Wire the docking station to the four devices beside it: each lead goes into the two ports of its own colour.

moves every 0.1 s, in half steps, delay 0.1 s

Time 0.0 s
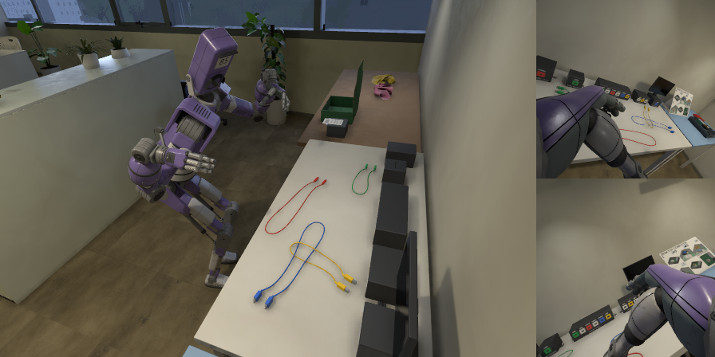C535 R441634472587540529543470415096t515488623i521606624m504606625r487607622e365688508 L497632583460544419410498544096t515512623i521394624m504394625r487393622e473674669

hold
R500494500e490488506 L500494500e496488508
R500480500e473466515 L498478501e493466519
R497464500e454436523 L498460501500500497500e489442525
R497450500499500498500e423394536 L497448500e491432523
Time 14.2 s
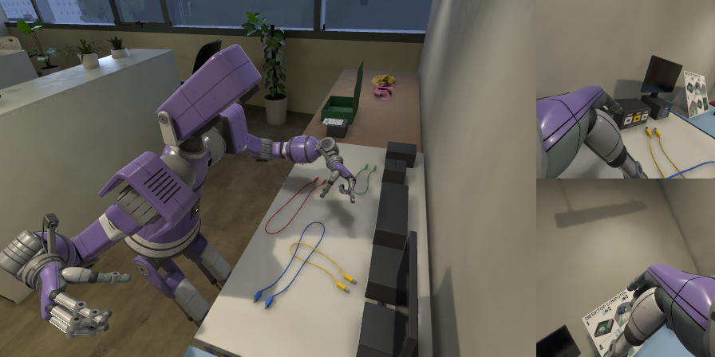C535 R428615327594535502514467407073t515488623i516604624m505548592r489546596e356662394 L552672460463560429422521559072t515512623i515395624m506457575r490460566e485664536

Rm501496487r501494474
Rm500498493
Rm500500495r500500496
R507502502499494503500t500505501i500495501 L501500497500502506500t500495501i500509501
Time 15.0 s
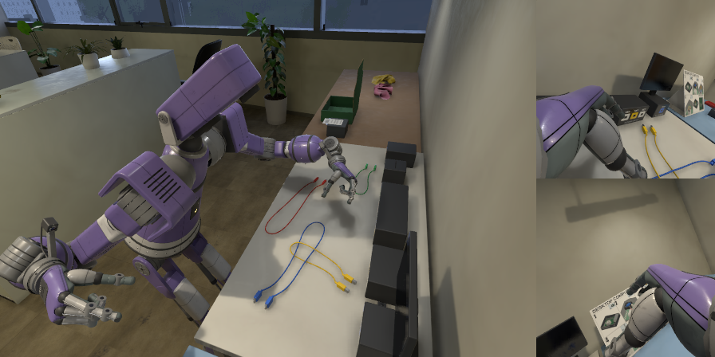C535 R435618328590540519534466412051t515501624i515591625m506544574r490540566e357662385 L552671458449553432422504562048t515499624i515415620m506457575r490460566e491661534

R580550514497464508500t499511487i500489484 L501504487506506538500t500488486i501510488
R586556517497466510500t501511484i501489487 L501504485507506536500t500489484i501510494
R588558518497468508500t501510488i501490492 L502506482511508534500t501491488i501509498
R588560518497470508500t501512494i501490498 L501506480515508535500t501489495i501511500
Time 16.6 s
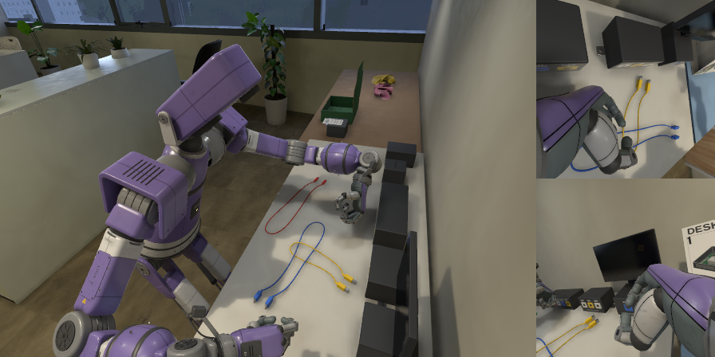C535 R502668345532558575595476478005t518532605i518561607m506544573r490540566e397663335 L549676440409525465462418542009t517470607i518436608m506456574r490460566e519651504

R534526504498476505500 L494510466538502505500e526470460
R520516503497484503500 L495510465539500500500e525466465
R510506503498492501500 L494510468536498495500e520472467
L492510467538498492500e518472468
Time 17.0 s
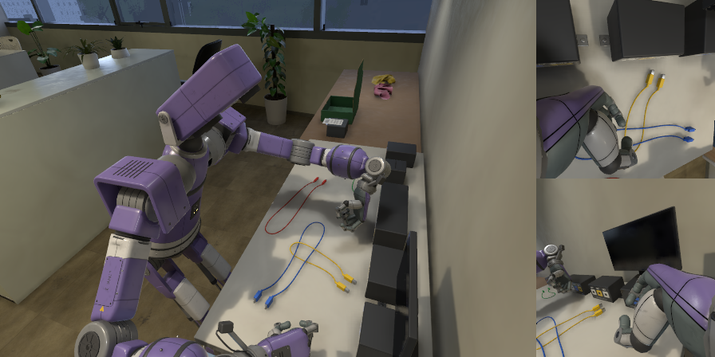C535 R508673346518560578598479494009t517530607i518564608m506544574r490540567e407663332 L547679433409532475464408515009t517470607i518436608m506456574r490460566e524645496

L494510466537498490500e516470464
L493512464536496488500e515474460
R499500498 L494510466535494485500e512474463
L492510469534494483500e511474466
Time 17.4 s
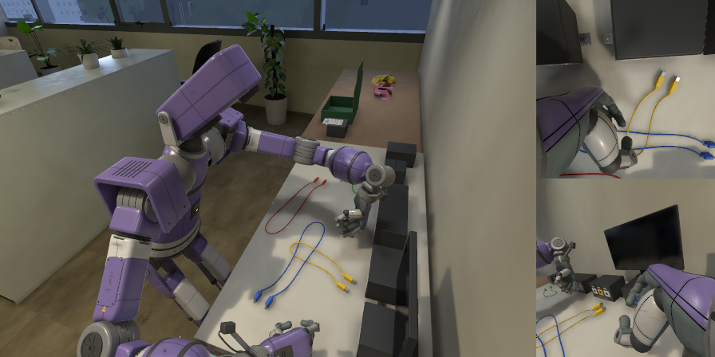C535 R508673346518560578598479494009t517530607i518564608m506544574r490540567e407663332 L546682426412545482456411490009t517470607i518436608m506456574r490460566e527639488

L492510467531492480500
L492510467530492478500
L492510467529492476500e505472464
L492512467529492474500e504470460
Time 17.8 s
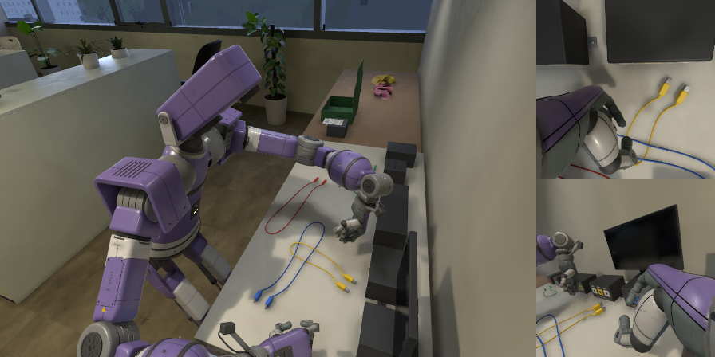C535 R508673346518560578598479493009t517530607i518564608m506544574r490540567e407663332 L545684420420559489446421470009t517470607i518436608m506456574r490460566e529635481

R500500500 L492510469527490475500e503476458
L491512469524490474500e501478457
L491512471521490471500e501478463
L491510471520490467500
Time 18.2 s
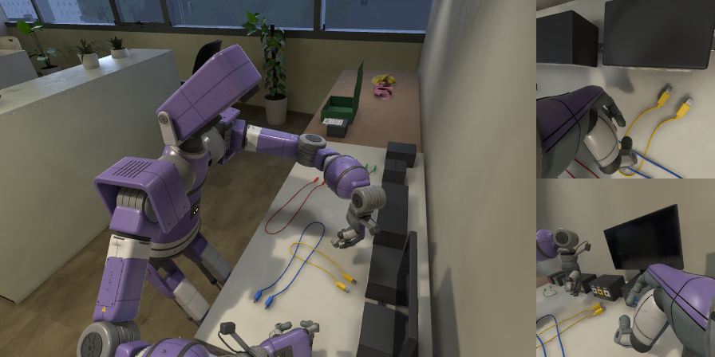C535 R508673346518560578597479493009t517530607i518564608m506544574r490540567e407663332 L544687413436576497434442452009t517470607i518436608m506456574r490460566e529629472

L489514472520488467500e496484461
L490510474518488468500e494478457
L490512474518490468500e491484454
L491512476515490466500e489494453
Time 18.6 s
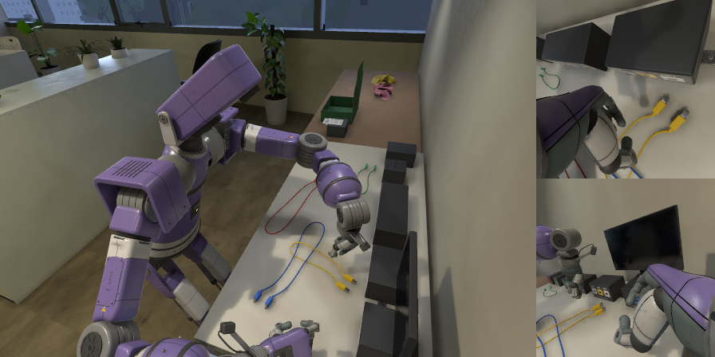C535 R508673346518560578598479493009t517530607i518564608m506544574r490540567e407663332 L542691408456590504427467440009t517470607i518436608m506456574r490460566e528626463

L491512478513490467500
L490512480512490463500
L491516482510490464500
L491512482506490466500
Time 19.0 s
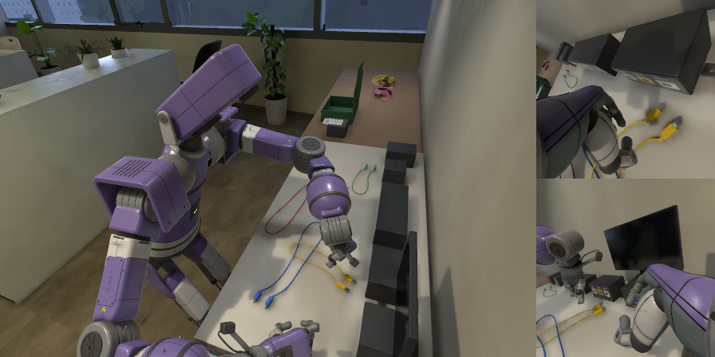C535 R508673346518560578598479493009t517530607i518564608m506544574r490540567e407663332 L541693404479597509427491432009t517470607i518436608m506456574r490460566e525627455

L492512486504492466500
L491512488505494468500
L492510490506492470500
L495510491505492473500e484520474
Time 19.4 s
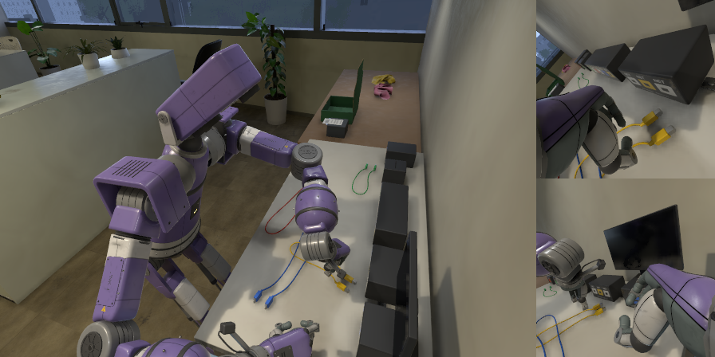C535 R508673346518560578598479493009t517530607i518564608m506544574r490540567e407663332 L541696401501599512431510428009t517470607i518436608m506456574r490460566e522629448

L495510493505494474500e483526479
L495512493504494477500
L495514493503496480500
L496514495503496486500
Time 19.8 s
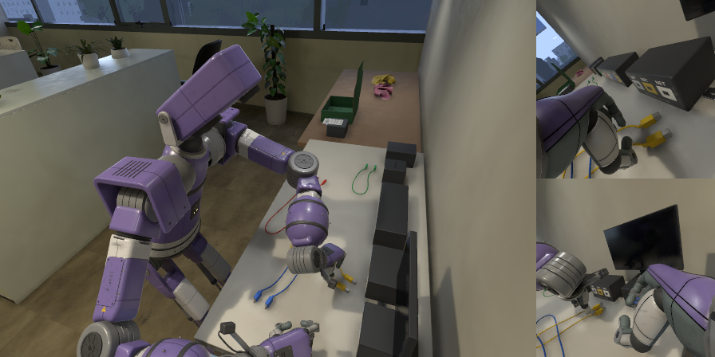C535 R508673346518560578597479493009t517530607i518564608m506544574r490540567e407663332 L541698400516598515436522426009t517470607i518436608m506456574r490460566e518634444

L499508498502498493500
hold
L500500500
hold
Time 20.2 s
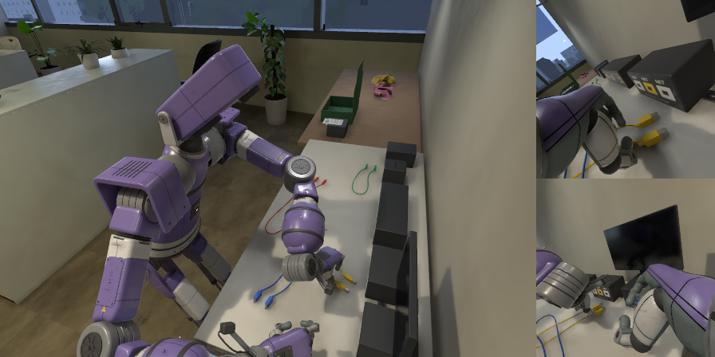C535 R508673346518560578597479493009t517530607i518564608m506544574r490540567e407663332 L540699400520596516438526426009t517470607i518436608m506456574r490460566e517635443

L501510497
L507530491500498500500
L509542490500496500500e477536485
L506536493e479536491
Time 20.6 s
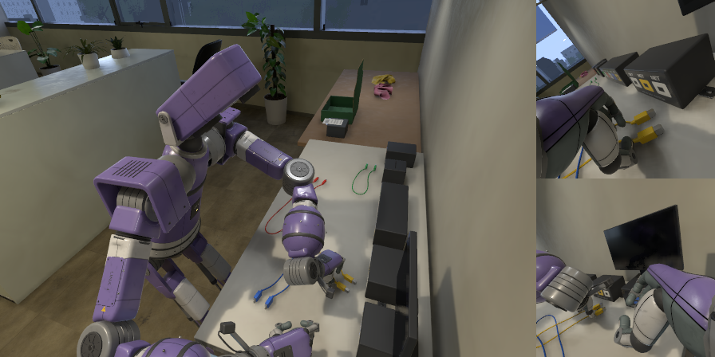C535 R508673346518560578597479493009t517530607i518564608m506544574r490540567e407663332 L542704398520596517439526425009t517470607i518436608m506456574r490460566e514639441

L502524499e489524498
L500510500
hold
hold
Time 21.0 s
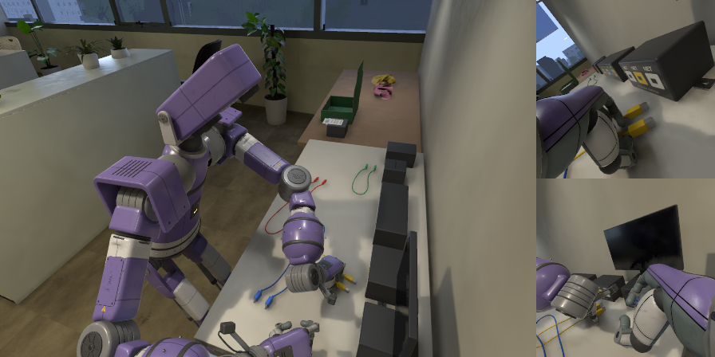C535 R508673346518560578597479493009t517530607i518564608m506544574r490540567e407663332 L542707398520597517440526425009t517470607i518436608m506456574r490460566e513642440

hold
Lt500495500i500505500
hold
L499500498i500505500e498510501
Li501506500
Lt500499500
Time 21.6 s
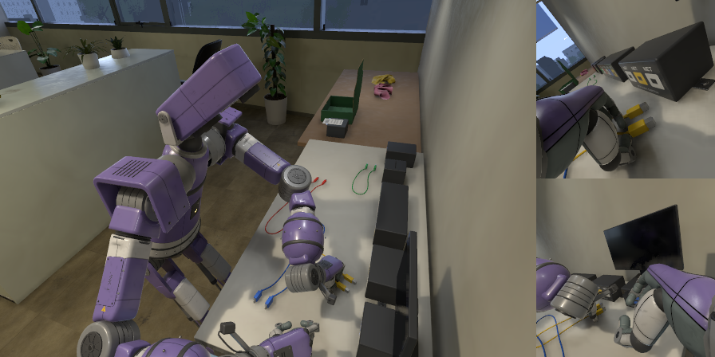C535 R508673346518560578598479493009t517530607i518564608m506544574r490540567e407664332 L542707398520597517440526424002t517465607i518441608m506457574r490460566e513643441

Lt500498500i501506500
Lt500497500i500505499
Lt500497500i500504499
Lt500499498i500503498
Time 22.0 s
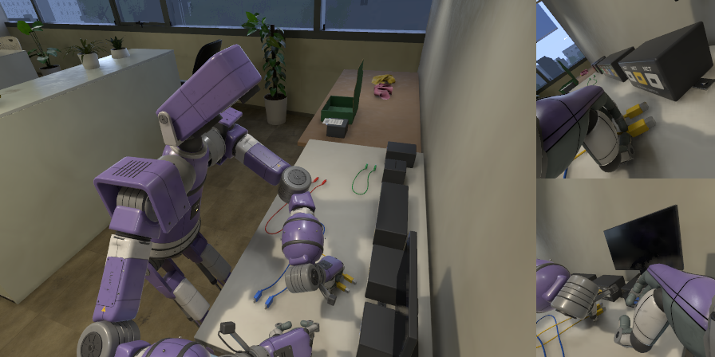C535 R508673346518560578597479493009t517530607i518564608m506544574r490540567e407663332 L542707398520597517440526425000t517463607i519447609m506457574r490460566e513643441

Lt501491494i502510493m500500498r500500498
Lt503484490i504516489m500500497r500500497
Lt503481488i504518486m500500497
Lm500500497r500500497
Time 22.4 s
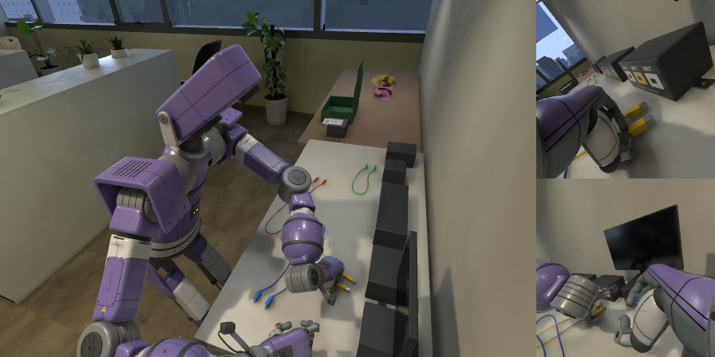C535 R508673346518560578597479493009t517530607i518564608m506544574r490540567e407663332 L542707398520597517440526425000t518463606i519447608m506457572r490460564e513643441

Li504519486m500500497r500500497
Lm500500497
Lm500500497r500499497
hold
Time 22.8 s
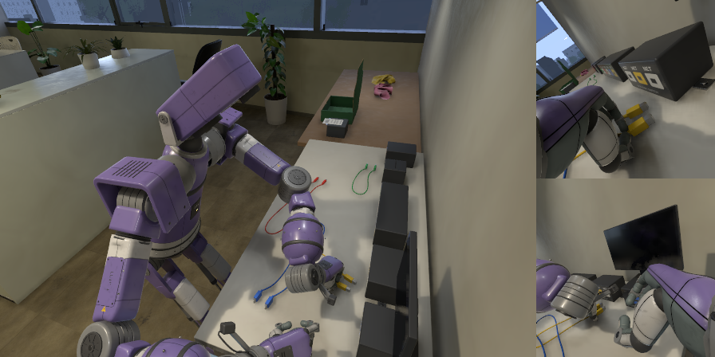C535 R508673346518560578597479493009t517530607i518564608m506544574r490540567e407663332 L542707398520596517440526424000t518463606i519448609m506457568r490460561e513643441

Lt503480487m500500497r500499497
hold
L502490506496498501500
L505468518491498505500m500499498r500499499
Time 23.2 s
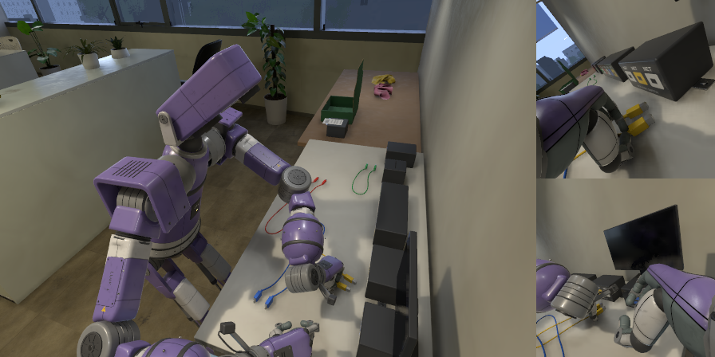C535 R508673346518560578597479493009t517530607i518564608m506544574r490540567e407663332 L542707398520597517440525424000t518463607i519448609m506456565r490459557e514642441

L509456529483498511500e547466557
L511462534476496516500
L513472536470494518500
L513480540468494518500
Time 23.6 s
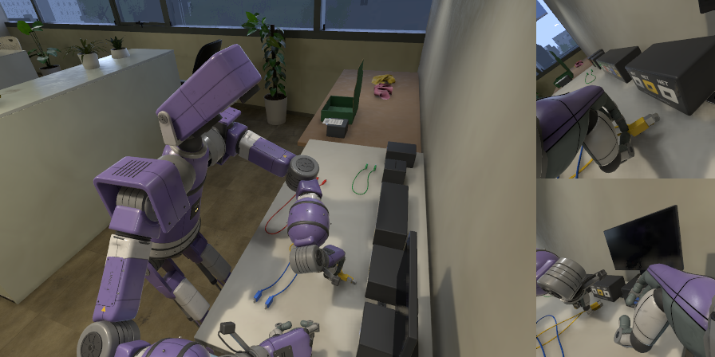C535 R508673346518560578597479493009t517530607i518564608m506544574r490540567e407663332 L543700403512599503440510421000t517463607i519448609m506455563r490458557e523637456

L514482544468494518500
L516484547469494520500
L517486549469494520500
L517490551468494518500e509496603
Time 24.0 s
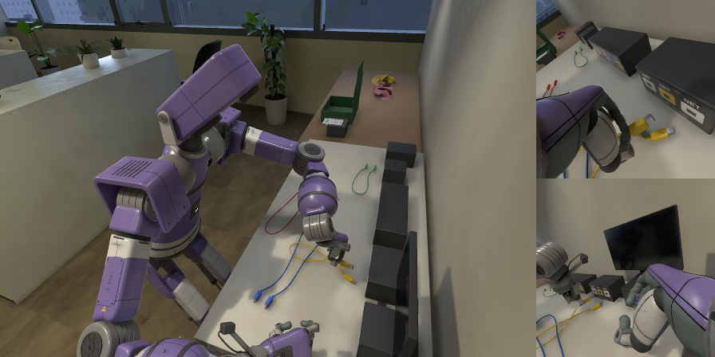C535 R508673346518560578597479493009t517530607i518564608m506544574r490540567e407663332 L546696412499598481444483419000t517463607i519448609m506455563r490458557e528637477

L518494553468494518500e502496602
L521494554468496518500
L521496556469496520500
L521498556469494520500
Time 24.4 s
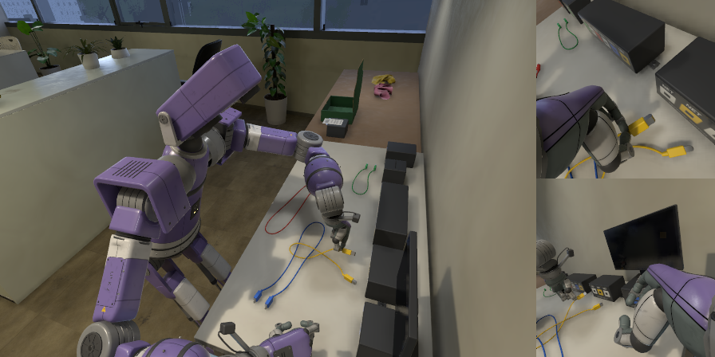C535 R508673346518560578597479493009t517530607i518564608m506544574r490540567e407664332 L549694422487590459451458424000t517463607i519448609m506455563r490458557e527637497

L521500556468494518500
L522502554468494518500
L524504551470496518500
L525506550468494518500
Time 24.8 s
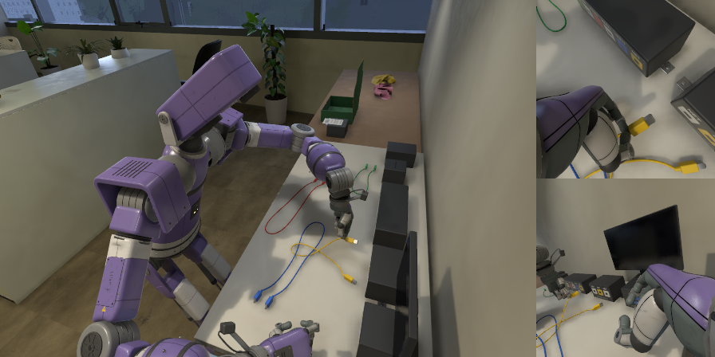C535 R508673346518560578597479493009t517530607i518564608m506544574r490540567e407664332 L554694434477574437463434435000t517463607i519448609m506455563r490458557e521638514

L524508546468494518500
L526510546468494518500
L526510539468494518500e480502531
L525512538468494518500
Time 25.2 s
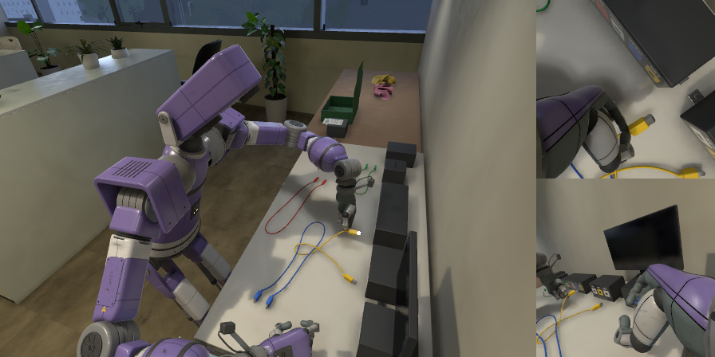C535 R508673346518560578597479493009t517530607i518564608m506544574r490540567e407663332 L559695442471554421475416451000t517463607i519448609m506455563r490458557e516639523

L525512531470494518500
L524514523470496518500
L527514515473496514500
L531518509480496510500
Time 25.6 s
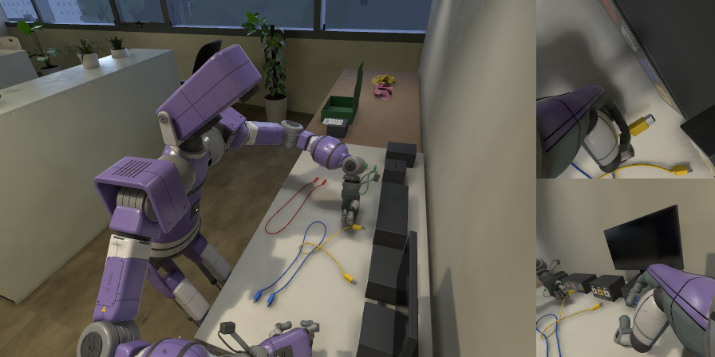C535 R508673346518560578597479493009t517530607i518564608m506544574r490540567e407663332 L564696447469533411488406470000t517463607i519448609m506455563r490458557e514642524

L530516506489496506500
L515508501494498502500
L504502499
hold
